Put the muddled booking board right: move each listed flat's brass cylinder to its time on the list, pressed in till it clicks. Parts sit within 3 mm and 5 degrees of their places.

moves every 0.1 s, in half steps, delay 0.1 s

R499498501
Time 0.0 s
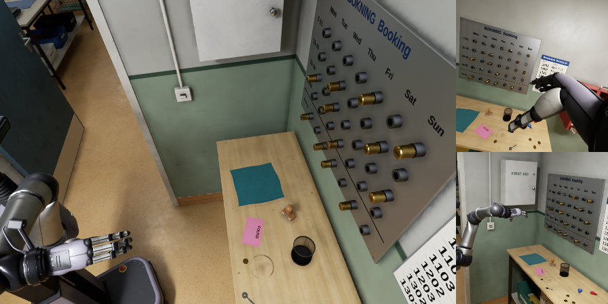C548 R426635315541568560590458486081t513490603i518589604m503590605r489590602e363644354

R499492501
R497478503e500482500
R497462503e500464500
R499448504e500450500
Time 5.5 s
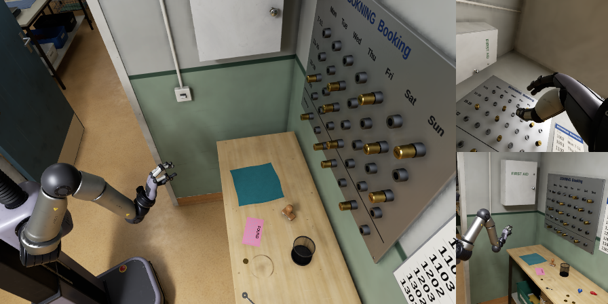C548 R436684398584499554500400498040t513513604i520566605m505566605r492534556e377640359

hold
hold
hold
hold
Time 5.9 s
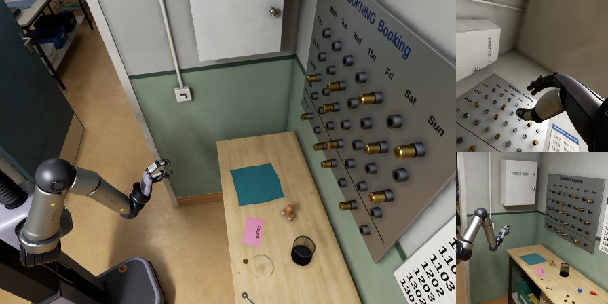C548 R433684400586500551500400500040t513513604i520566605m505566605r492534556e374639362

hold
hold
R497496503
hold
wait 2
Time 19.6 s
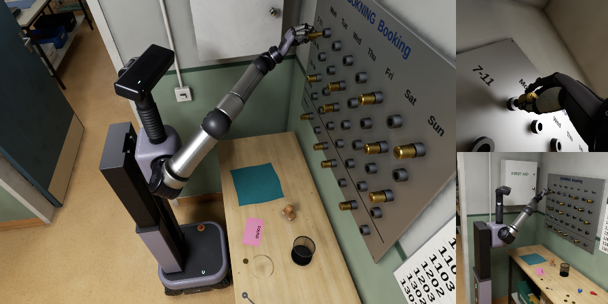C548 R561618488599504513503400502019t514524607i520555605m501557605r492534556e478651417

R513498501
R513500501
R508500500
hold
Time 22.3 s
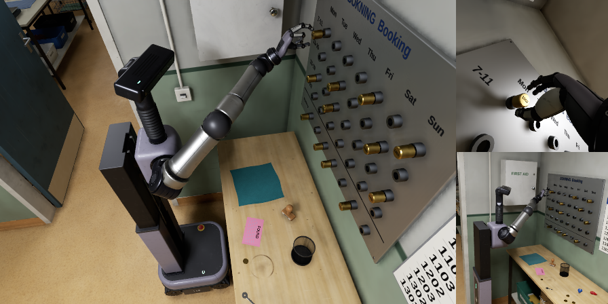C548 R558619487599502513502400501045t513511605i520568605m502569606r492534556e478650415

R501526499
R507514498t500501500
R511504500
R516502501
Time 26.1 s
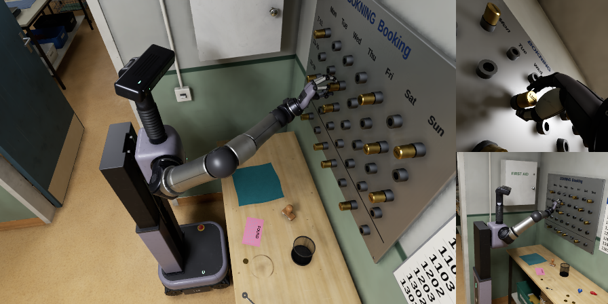C548 R573640442599500512500400500040t513513605i520565605m506566605r492534556e483653378

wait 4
R497498503
hold
R497498506
hold
R497498503
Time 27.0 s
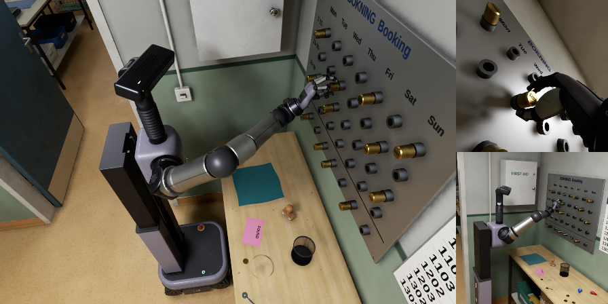C548 R573640442599500512500400500040t513513605i520565605m506566605r492534556e483653378

hold
hold
Rt501513500i498489500m498489500
Rt503526497i498486498m498485497
Rt503526497i499485498m498485497
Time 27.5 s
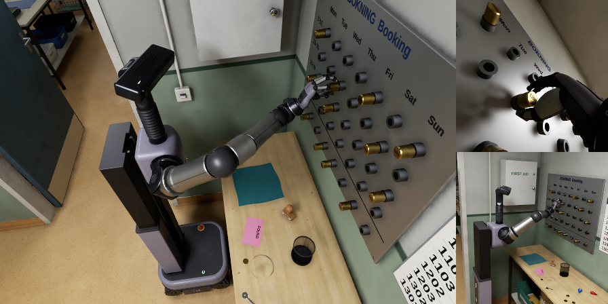C548 R573640442599500512500400500036t513515605i520564606m505564605r492534556e483653378

Rt503527494i499485496m500485494
Rt503532490i499483494m500484492
Rt503535487i498483494m501484492
Rt502536486m501484492
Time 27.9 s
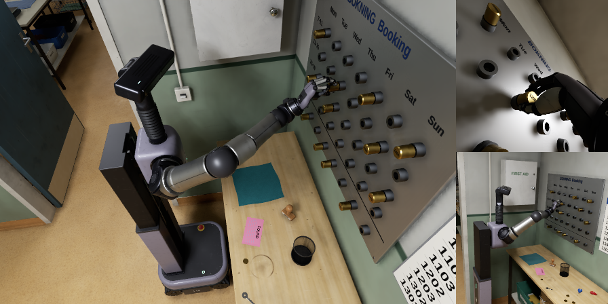C548 R573640443599500512500400500021t514522607i519556605m503555605r492534556e483653378

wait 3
R490496502
R482496502
R470496500
R455496499
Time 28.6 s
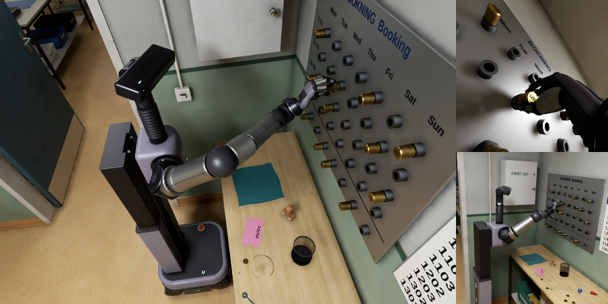C548 R572640443599501512501400500020t514523607i519556605m502555604r492534556e482652378

R432498497e482492469
R412502497
R417522504
R441548519
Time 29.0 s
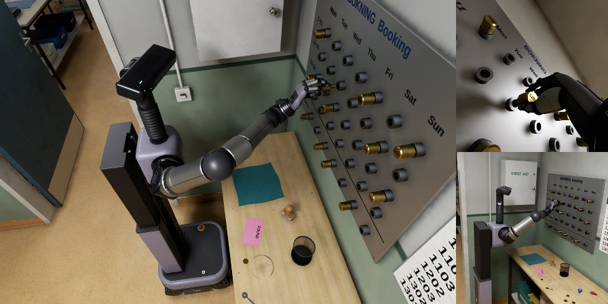C548 R563640442599500512500400500020t514523607i519557605m502555605r492534556e479651374

R464580538497500503500
R481600553
R486612561497498503500
R489618564
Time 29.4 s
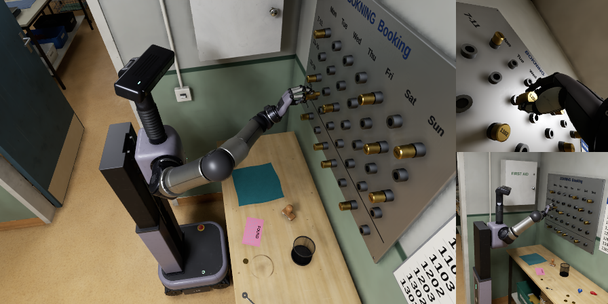C548 R555651446599501512501400501020t514523607i519557605m502555605r492534556e481651375

R489620564499498504500e549552568
R492616561e548558569
R502604557499500504500e540558565
R514586549e532552560
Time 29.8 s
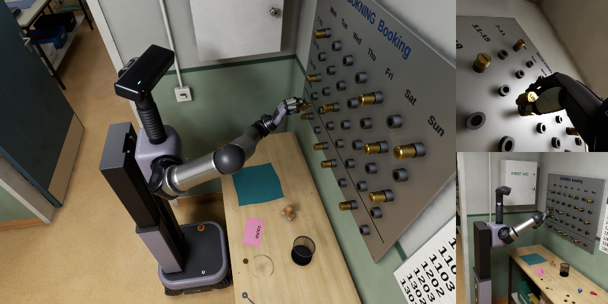C548 R554674458599503513503400502020t514523607i519557605m502555605r492534556e491662390

R532560539e524546547
R546536527
R544516514
R531504507
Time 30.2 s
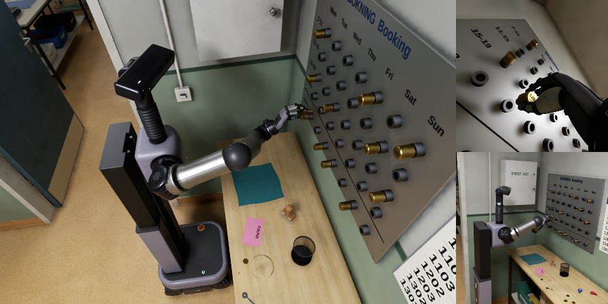C548 R559684464599504513504400502020t514523607i519557605m502555605r492534556e494668396

R517498502
hold
hold
hold
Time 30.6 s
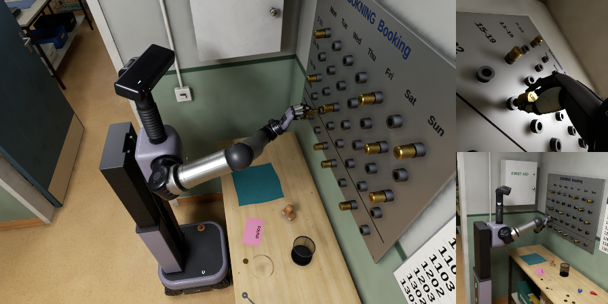C548 R564685465599504513504400502020t514523607i519557605m502555605r492534556e495670398

R500498500
R503498500
R507498501
R509498503
R511498502
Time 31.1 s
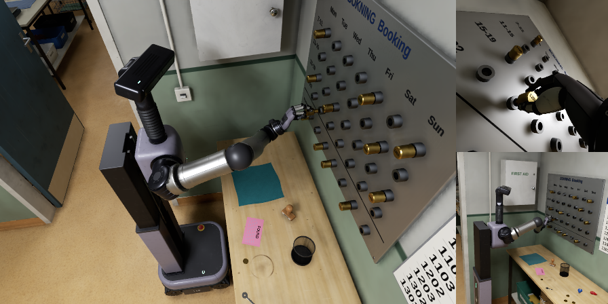C548 R564685465599504513504400502020t514523607i519557605m502555605r492534556e495670398

R511500502
hold
hold
hold
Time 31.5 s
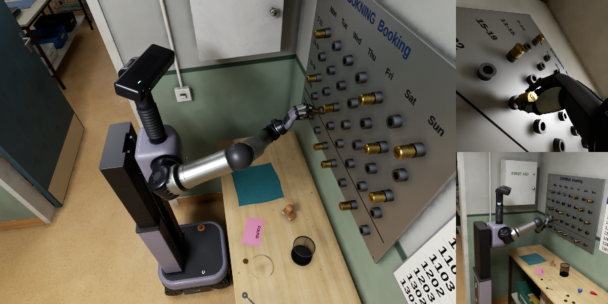C548 R566685465599504513504400502020t514524607i519557605m502556605r492534556e495671398

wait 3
R500500500
hold
hold
R507498504500502500500
R514498505
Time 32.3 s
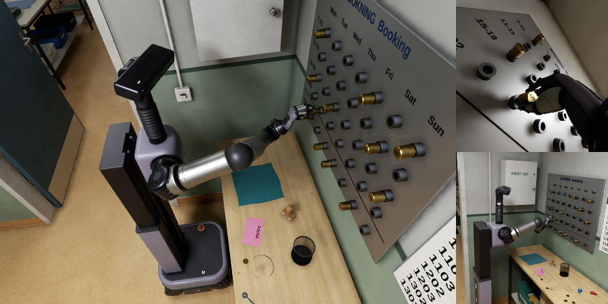C548 R567685465599504513504400502020t514524607i519557605m502556605r492534556e495671398

R523500505
R531502502499502499500
R541506500
R545508498
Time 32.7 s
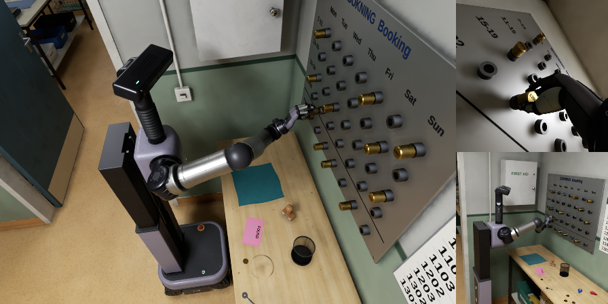C548 R569685465599504512503400502020t514523607i519556605m502555604r492534556e495672400

R547508497
hold
R523506499
R496500502
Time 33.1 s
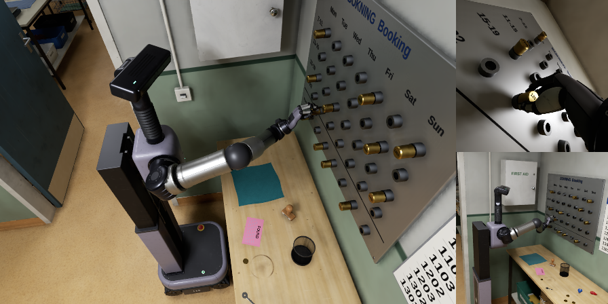C548 R571685465599502512502400503020t515523607i519556605m501555603r492534556e496674401

R493500502
hold
hold
hold
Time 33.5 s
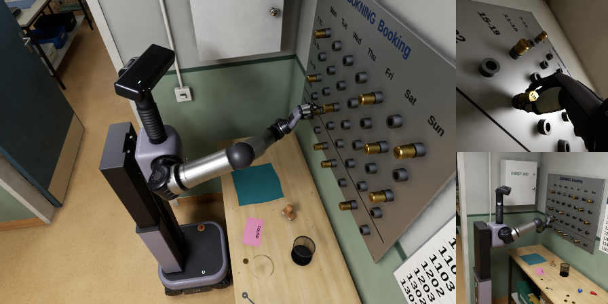C548 R571685465599503511503400502020t515524607i519557605m501555604r492534556e495672401

R494498500t500527491i498487496m502488495
R486498500t500509498i499496499m501496499
R465498497t500499500i500501500m500501500
R443496493t500498500i500502500m500502500
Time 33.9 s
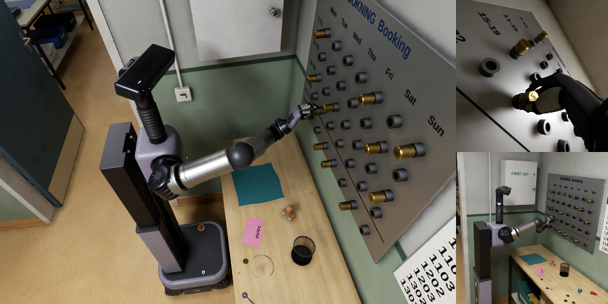C548 R571685465599503511503400503020t515524607i519557605m501556604r492534556e495672400

R427488484t500496500i500502500m500502500e492474468
R430476473t500495500i500503500m499503500
R455456452501500499500t499487498i500511500m501512500
R478436433t498490498i501508500m503510500
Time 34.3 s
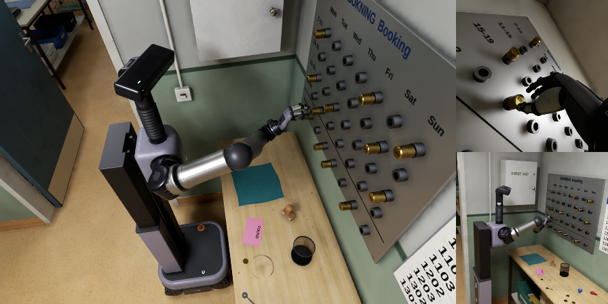C548 R560684463599504512503400503027t516520607i519561605m501559605r492534556e494668396

R496418417501500499500t498494498i501504500m503505500
R504408408501500499500t498499499i501498500m503499500
R507402405t499501500
R508402404501500499500i500498500
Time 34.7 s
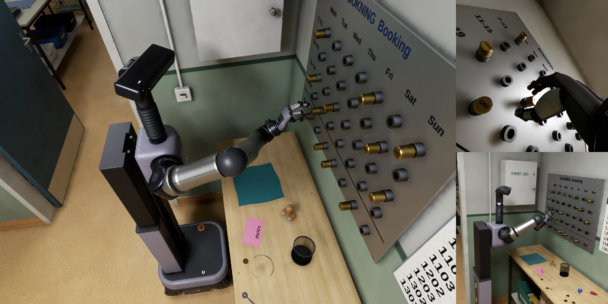C548 R558672450599503512503400502043t514511605i520567605m504567605r492534556e488659382

R510402405t499501500e443474409
R510402405501500499500e443484411
R510402405
R508402404501500499500
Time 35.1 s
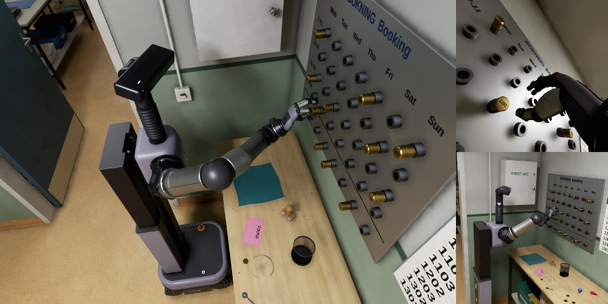C548 R560655433599502512502400501041t513512605i520566606m505566605r492534556e479654367

R510402405
R510402405501500499500
R510404405
R510404408500500497500
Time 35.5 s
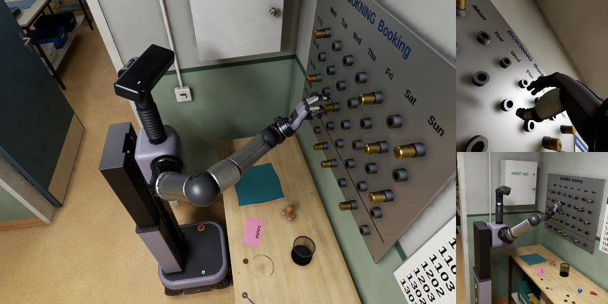C548 R562638416599501512501400501041t512513605i520566606m505566605r492534556e469652355

R511410415
R516420424501500499500
R529440445
R546458466
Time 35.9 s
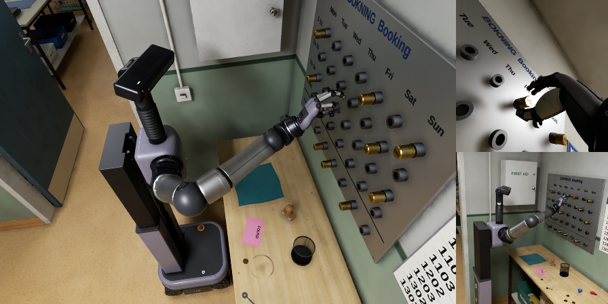C548 R565623400599500512500400500041t512513605i520566606m505566605r492534556e463653349

R558478488
R562490504
R550496508
R534498507
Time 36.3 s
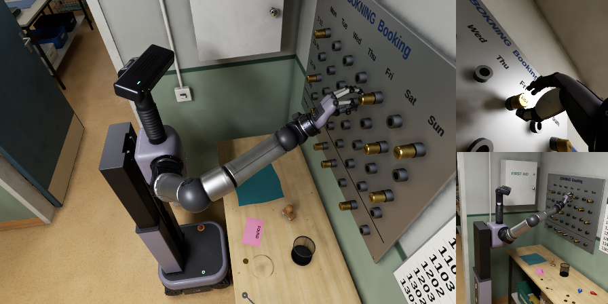C548 R574617396599501512501400500041t512513605i520566606m505566605r492534556e467652353

R516498504
hold
hold
hold
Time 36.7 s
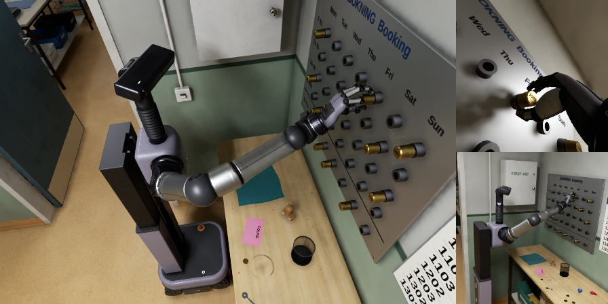C548 R579617396599500512500400500041t512513605i520566606m505566605r492534556e470653356

hold
R499500504
Rt502515500i498489500m498489501
Rt503527498i498486499m498486498
Rt503526497i498485498m499485497
Rt503527493i499483495m501485494
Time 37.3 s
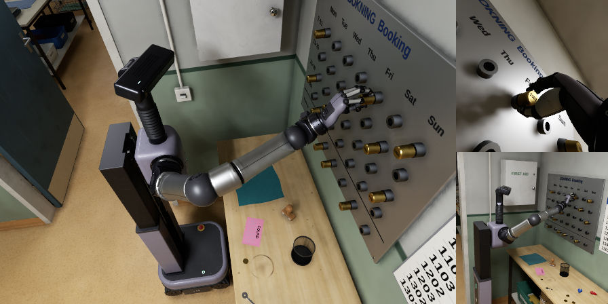C548 R579618397599501512501400500024t514522605i519558606m503558605r492534556e470653356

Rt504536486m501484492
Rt503536486
Rt501537486
Rt501536485
hold
R499496501500500497500
hold
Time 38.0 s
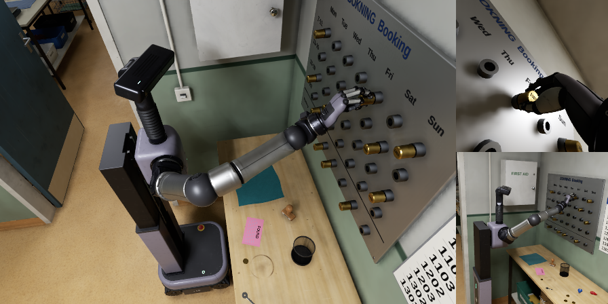C548 R579618397599501512501400500020t514524607i520557606m502556605r492534556e470653356

hold
hold
R490494502
R482492499
R470494500
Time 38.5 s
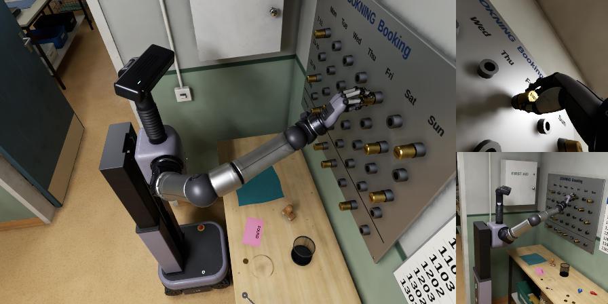C548 R579618397599500512500400500020t514524607i520557606m502556605r492534556e470653355

R456494497e476504472
R439498498e469508466
R426508500
R439536509500500500500
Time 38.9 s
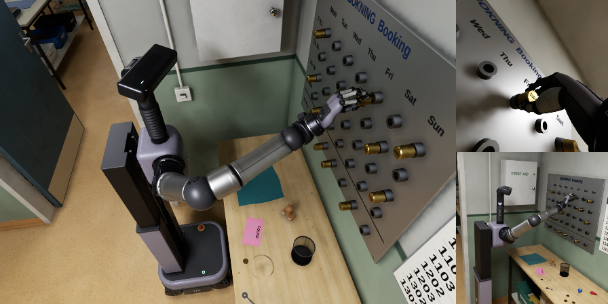C548 R575618396599500512500400500020t514524607i520558606m502556604r492534556e467653352

R467572524
R490604537497500503500
R494620544
R493626546497498503500
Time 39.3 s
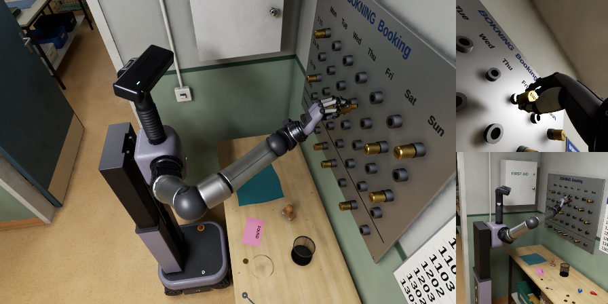C548 R566627399599500512500400500020t514524607i520558606m502556604r492534556e464656347

R490626546
R490626546
R493628546497500503500e546532515
R495628547
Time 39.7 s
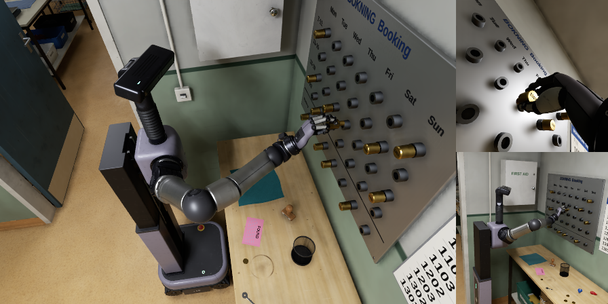C548 R565650406599501513501400501020t514524607i520558606m502556604r492534556e469660348

R495628547497500503500
R494620544
R497610541
R510586534499500501500
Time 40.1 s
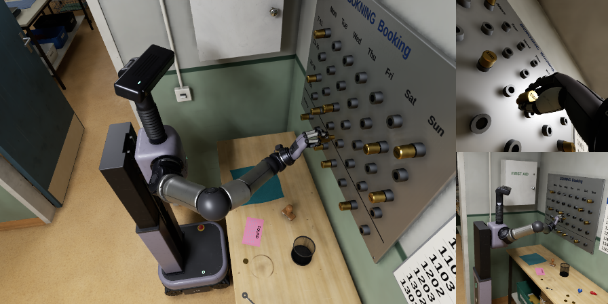C548 R564672414599503512503400503020t514524607i520558606m502556604r492534556e478665352

R521564528
R525536518
R522516512
R514502505
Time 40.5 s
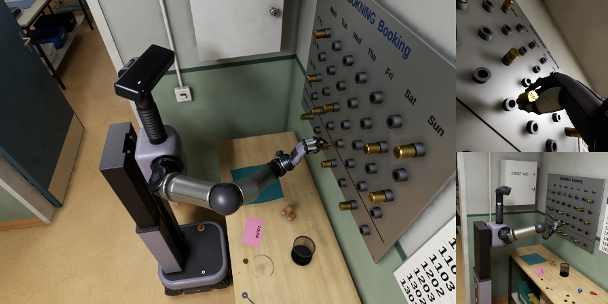C548 R567685418599504512503400503020t514524607i520558606m502556604r492534556e485670359

hold
hold
hold
hold
hold
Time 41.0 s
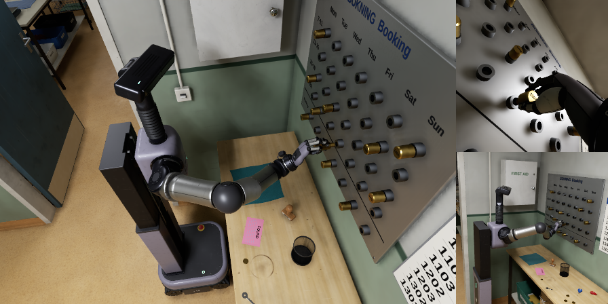C548 R569685419599504512503400503020t514524607i520558606m502556604r492534556e486670360

R497496503
R496496504
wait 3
R502498504
R503498506
R507498507
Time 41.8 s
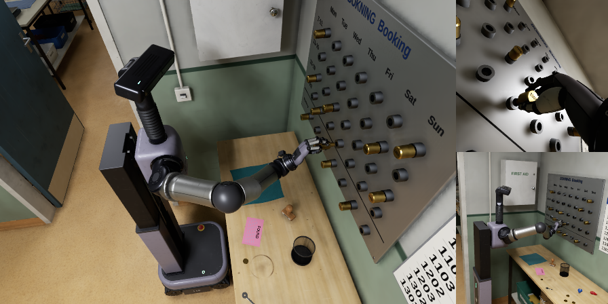C548 R570685419599504512503400503020t514524607i520558606m502556604r492534556e486670360

R509498505
R513500504
R511500502
R509498503
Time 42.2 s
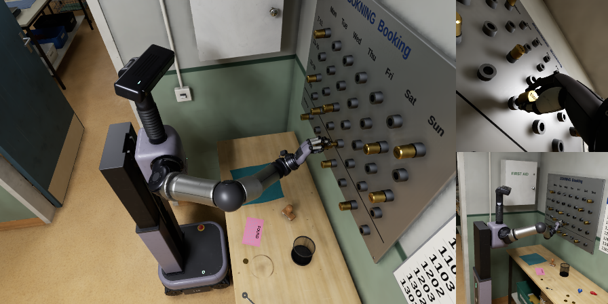C548 R572685419599504512503400503020t514524607i520558606m502556604r492534556e487670361

hold
hold
hold
R509500503
R511500502
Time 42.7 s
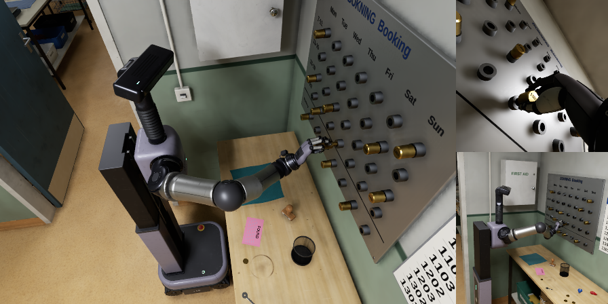C548 R572685419599504513503400503020t514524607i520557606m502556604r492534556e487670362

hold
R513500504
hold
hold
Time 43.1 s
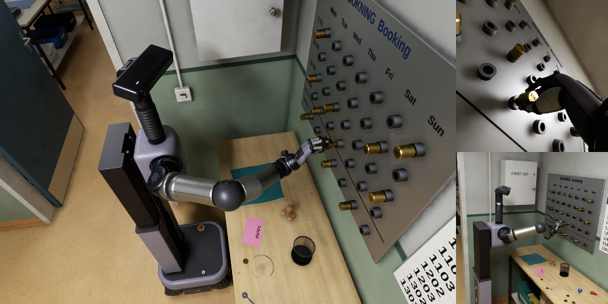C548 R572685419599504513503400503020t513524607i520557606m502556604r492534556e487671362

hold
R499500504
R487500502
R483498501
R482498499
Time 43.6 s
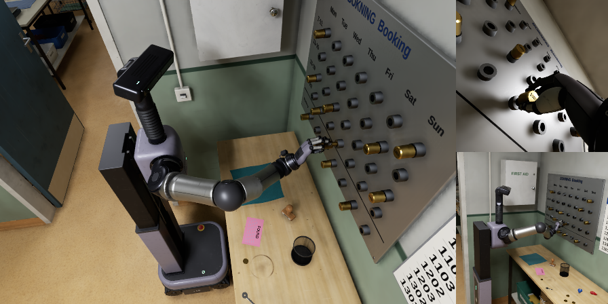C548 R572685420599504513503400503020t513524607i520557606m502556604r492534556e487670362

hold
hold
hold
hold
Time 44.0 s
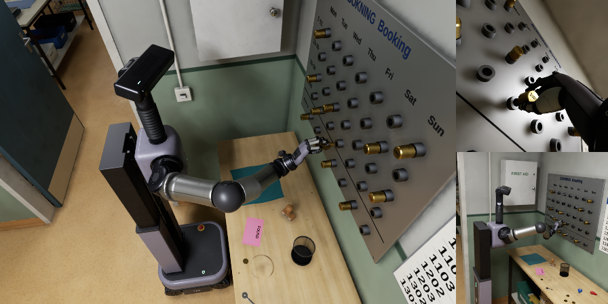C548 R569685419599504512503400503020t513524607i520557606m502556604r492534556e486670361

R500498503
R503498503
R506500503
R507500504
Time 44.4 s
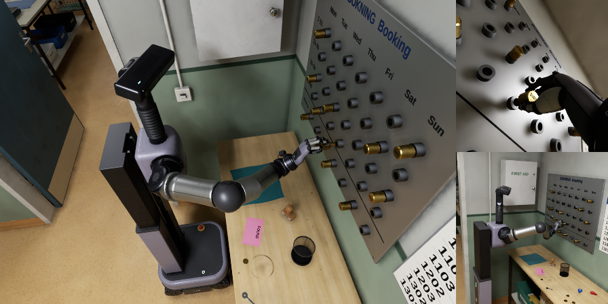C548 R570685419599504512503400503020t513524607i520557606m502556604r492534556e486670361

R510500504
R511498505
R509498503
hold
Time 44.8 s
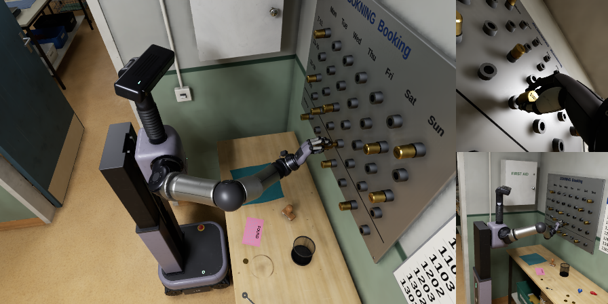C548 R572685419599504512503400503020t513524607i520557606m502556604r492534556e487670362

hold
hold
hold
R503498503507498501500
R509498503511496502500
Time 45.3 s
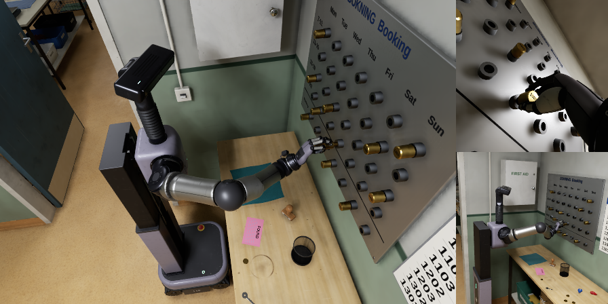C548 R572685419599504512503400503020t513524607i520558606m502556604r492534556e487670362

R516498504
R526500505506498500500
R535504503
R541508503
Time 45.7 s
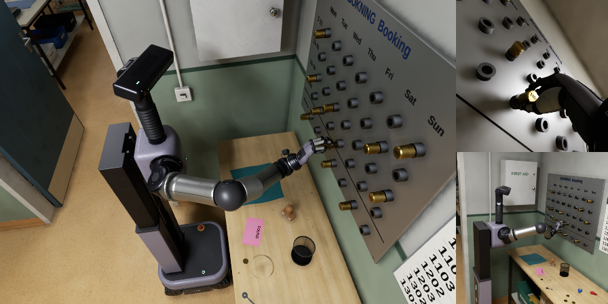C548 R574685419599504514504400498020t513524607i520557606m502556604r492534556e488672363

R538508500
hold
R519502504e500504497
R494498503
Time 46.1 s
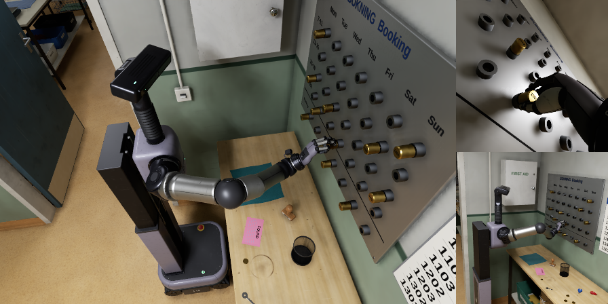C548 R577685420599503515503400497020t514524607i520557606m502556603r492534556e490673365

R492496503
hold
hold
hold
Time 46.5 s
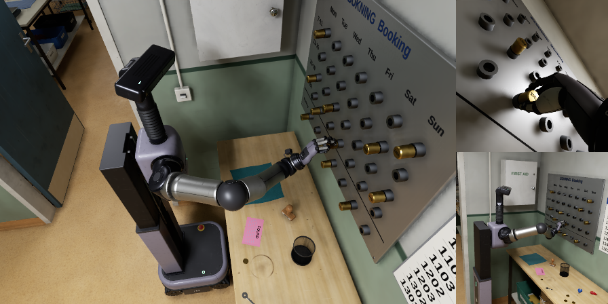C548 R576685420599504515504400497020t514525607i520558606m501557604r492534556e489672363

hold
hold
R494496503
R492496503
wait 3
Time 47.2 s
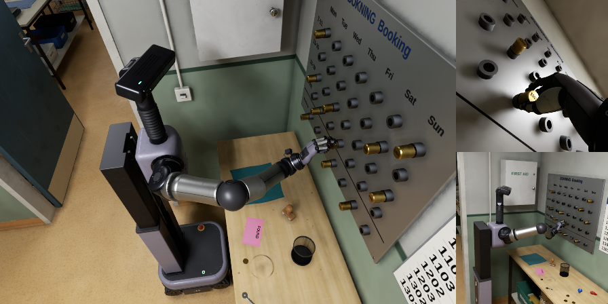C548 R576685420599504514504400497020t514525607i520558606m501557604r492534556e489672363

R489496503t500519495i499492498m501492497
R482496502t501500500i500499500m500499500
R460496499t500499500i500501500m500501500
R438494494t500498500i500503500m500503500
R426488483t500497500i500504500m500504500
R434476471499502499500t500491498i500508499m500508500
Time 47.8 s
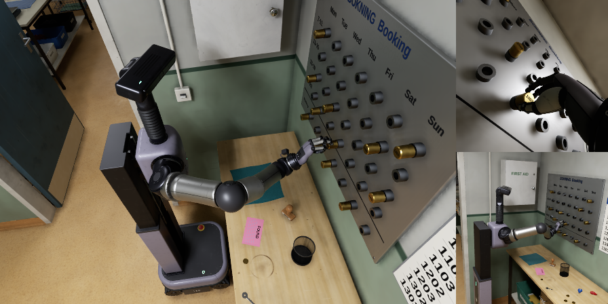C548 R571685419599504515504400497025t514522607i520559606m501558604r492534556e487671361

R459454450t499488498i500509500m502512501
R482430431t499492498i500505500m503508501
R497412415497500497500t499497499i499500500m503502501
R503404407i500498500m502497500e425498430
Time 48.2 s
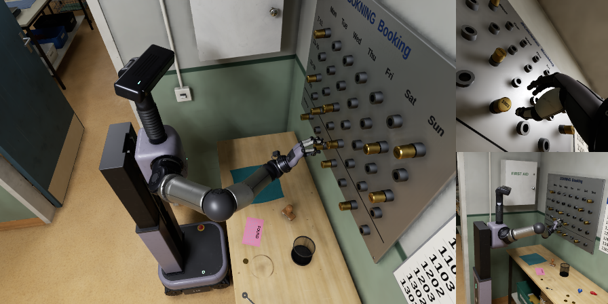C548 R563678411599503514504400498044t513512605i520568606m503569605r492534556e479668351

R508400404498502496500m501496500
R509400402
R511400403t500501500
R510400405499500499500
